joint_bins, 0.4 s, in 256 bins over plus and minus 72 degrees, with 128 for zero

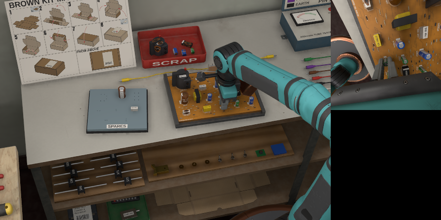R joints -21 -12 124 0 68 110, 477 162 839, 0 0 -100, 100 2 0, 11. Camera -687 559 2287, 62 -10 -77, -16 -99 1

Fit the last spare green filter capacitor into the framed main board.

128 129 129 128 126 128 1
